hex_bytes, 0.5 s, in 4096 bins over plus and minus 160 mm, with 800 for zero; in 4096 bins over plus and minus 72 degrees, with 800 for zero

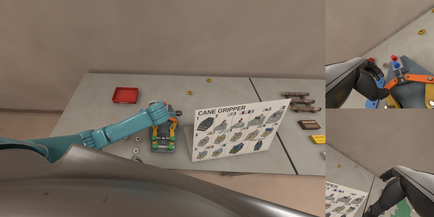R 450 129 204, 0 100 0, 26 0 97, 96, tips 15 -12 123, 21 106 124, 4 106 125. L -38 549 311, 0 100 0, 35 -1 -94, 34, tips 15 -22 124, 24 -71 125, 6 -71 125. Base. Head 15 57. Camera 1426, 0 84 54, 100 0 0

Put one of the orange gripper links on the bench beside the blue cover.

8008008008008008000008008008008008008008008008008097FB8138008017F4A62800800800800800800800800800800800800800800
